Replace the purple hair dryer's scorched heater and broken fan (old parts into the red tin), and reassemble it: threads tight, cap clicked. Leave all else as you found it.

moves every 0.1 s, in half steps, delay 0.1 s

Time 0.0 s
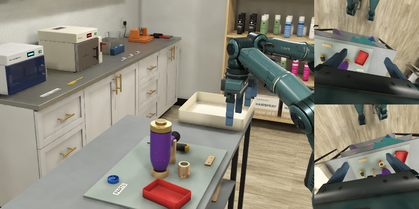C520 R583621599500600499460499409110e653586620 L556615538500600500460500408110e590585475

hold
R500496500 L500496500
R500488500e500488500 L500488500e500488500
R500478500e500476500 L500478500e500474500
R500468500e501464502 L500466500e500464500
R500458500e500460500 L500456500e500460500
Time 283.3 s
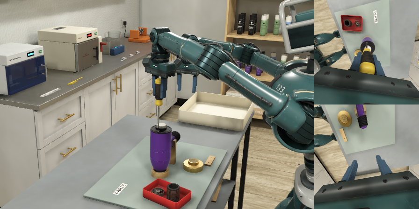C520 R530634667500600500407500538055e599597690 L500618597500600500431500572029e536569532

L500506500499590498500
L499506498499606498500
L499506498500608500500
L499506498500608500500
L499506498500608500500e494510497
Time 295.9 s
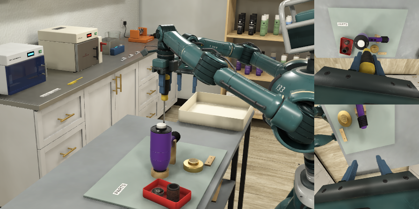C520 R530634667500600500407500538055e599597690 L505617610500600500564499577029e537576543

L497506499499612498500
L497506499500612500500
L497506499500612500500
L498506501497610499500
L498506501498610501500
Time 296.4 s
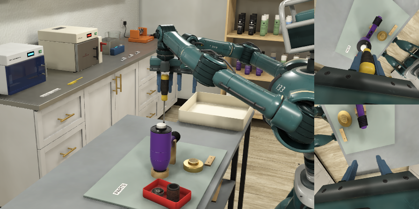C520 R530634667500600500407500538055e599596690 L505617610500600500599500484029e536578544

L498508501500612500500
L497506499499612498500
L497506499497610499500
L498506501498610501500
L498508501500612500500
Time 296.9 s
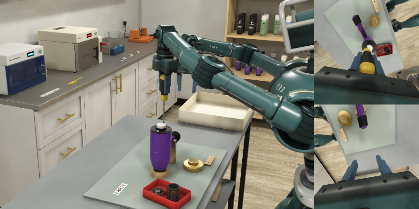C520 R530634667500600500407500538055e599596690 L504618610500600500536500407029e536579544

L498508501500612500500
L498506501498610501500
L498506501498610501500
L498508501498604501500
L498508501500566500500
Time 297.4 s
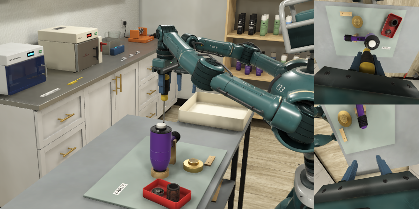C520 R530634667500600500407500538055e599596690 L504618610499600501439500421029e535581544

hold
hold
L498506501498502501500
hold
hold
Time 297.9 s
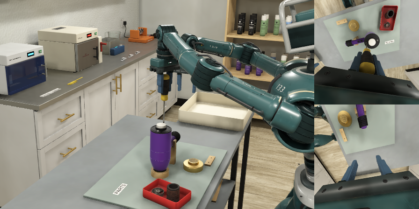C520 R530634667500600500407500538055e599596690 L504618611499600501425500434029e535581544

L499498498500494500500
L499490498500482500500
L499488498500444500500
L502492499500408500500
L502498499500392500500
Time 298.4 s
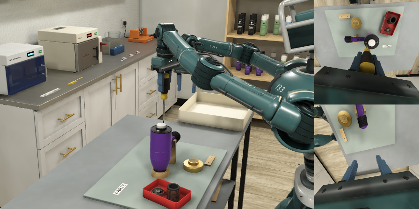C520 R530634667500600500407500538055e599597690 L504616610499600500447500415029e535581544

L500500500500388500500
L500500500500388500500
L500498500500388500500e507488501
L502498499500386500500
L502498499500386500500
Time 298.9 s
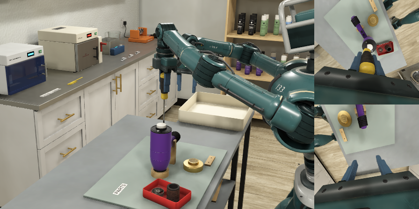C520 R530634667500600500407500538055e599597690 L504616610500600499548499412029e536579545

L500500500500388500500
L500500500501388502500
L500500500501388502500
L502500499500388500500
L503500501500386500500
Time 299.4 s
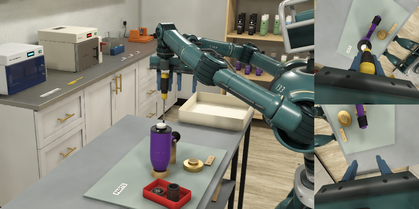C520 R530634667500600500407500538055e599597690 L505616610500600499600500500029e537577544

L501500502500386500500
L500500500500388500500
L500498500500388500500
L500498500501388502500
L500500500501388502500
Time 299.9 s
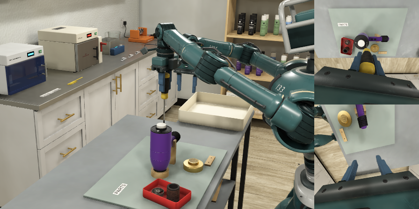C520 R530634667500600500407500538055e599597690 L505616610501600500548500588029e538576545

L500500500500386500500
L499500503500386500500e509488504
L499500503500388500500
L500500500500396500500
L500502500502434499500
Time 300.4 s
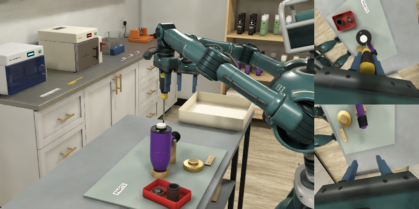C520 R530634667500600500407500538055e599597690 L505616611500600500447500585029e539573545

L500508500
L500510500500500500500
L500512500498514501500
L500508500500554500500
L500506500500592500500
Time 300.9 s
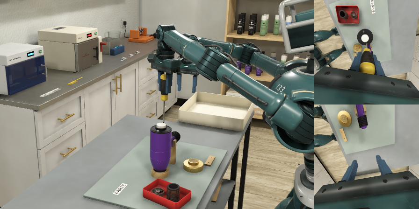C520 R530634667500600500407500538055e599597690 L505618611500600501439500579029e539573544

L499506498500610500500
L500506500500614500500
L500506500500616500500
L500506500498616501500
L499506498500616500500
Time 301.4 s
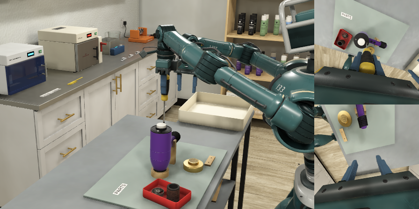C520 R530634667500600500407500538055e599597690 L505618610500600500537500593029e537576544

L499506498500614500500
L497506499500614500500
L498506501497616499500
L498506501497616499500
L500506500500614500500
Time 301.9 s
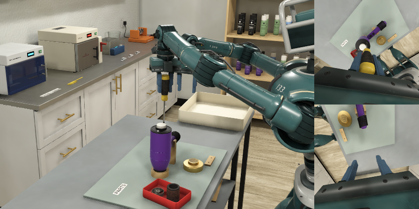C520 R530634667500600500407500538055e599597690 L505618610500600499599500512029e536578544

L499506498500614500500
L497506499500616500500
L498506501497616499500e503502501
L498506501497614499500
L498506501498614501500
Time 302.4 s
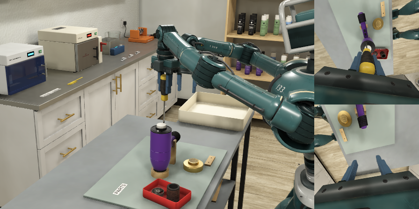C520 R530634667500600500407500538055e599597690 L505618610499600500558500419029e536579544

L498506501500616500500
L497506499499616498500
L498506501498614501500
L499506503498614501500
L500506500500608500500
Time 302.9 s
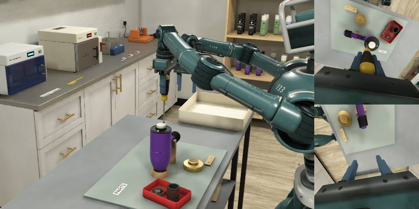C520 R530634667500600500407500538055e599597690 L505618610499600500457500410029e535581544

L497506499500568500500
L497506499
L498506501498506501500
hold
hold
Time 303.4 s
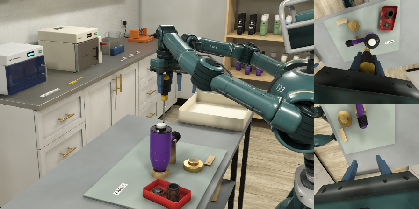C520 R530634667500600500407500538055e599597690 L505618610499600501425500434029e535581544

L499498498500494500500
L499490498500482500500
L500488500500446500500
L500492500500408500500
L500498500500390500500
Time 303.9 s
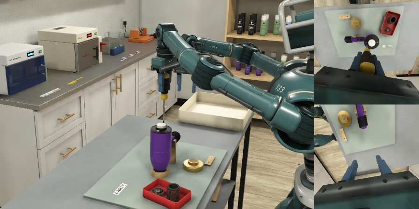C520 R530634667500600500407500538055e599597690 L504616610499600500447500415029e535581544

L500500500500388500500
L502500499500388500500
L502498499500388500500
L502498499500388500500
L500500500500386500500
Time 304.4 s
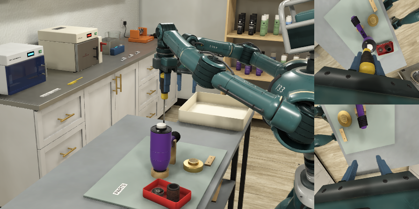C520 R530634667500600500407500538055e599597690 L504616610500600499548500412029e536579545

L500500500501386502500
L500500500501388502500e504488498
L502500499500388500500
L503498501500388500500
L501498502500388500500
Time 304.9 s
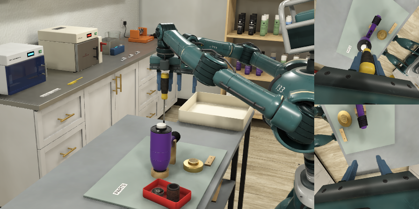C520 R530634667500600500407500538055e599597690 L505616610500600499600500500029e537577545

L500500500500386500500
L500500500500386500500
L500500500501388502500
L501500502501388502500
L500500500500388500500
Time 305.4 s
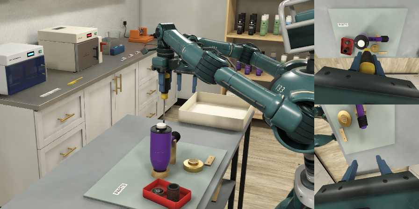C520 R530634667500600500407500538055e599597690 L505616610500600500548500587029e538576545

L500498500500388500500
L498498501500386500500
L499500503500386500500
L500502500500396500500e506486499
L500504500500436500500
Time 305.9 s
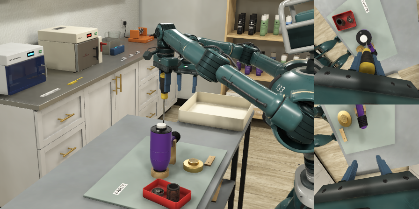C520 R530634667500600500407500538055e599597690 L505616611501600500447500585029e539574545

L500506500500476500500
L500512500500500500500
L499512498500514500500
L499506498500552500500
L500506500500592500500
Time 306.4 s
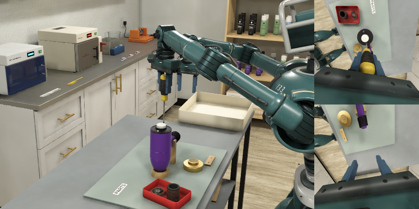C520 R530634667500600500407500538055e599597690 L505618610500600501439500579029e539573544

L500506500500612500500
L500506500500616500500
L500506500500616500500
L500506500500614500500
L500506500500614500500
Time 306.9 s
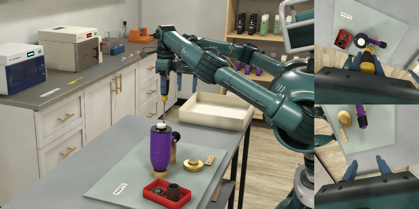C520 R530634667500600500407500538055e599597690 L505618610501600500537500593029e537576544

L500506500500616500500
L499506498500616500500
L497506499500616500500
L497506499497616499500
L498506501497614499500
